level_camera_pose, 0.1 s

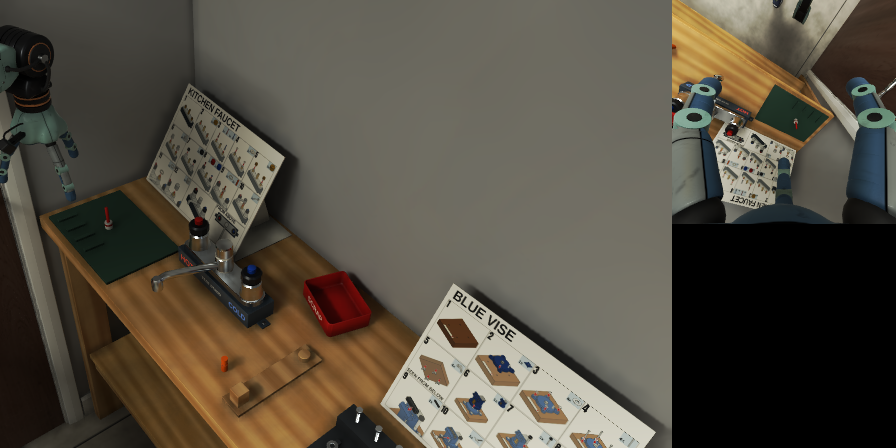R -472 774 1024, 0 100 0, -71 0 71, 142, tips 0 -82 147, 71 41 147, -71 41 147. Base. Camera 1125, 7 63 77, 99 -11 0
R382693506500600500429500571142t500500500i500500500m500500500 B500500500

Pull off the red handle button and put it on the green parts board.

R383694506500600500429500571142 B526482499
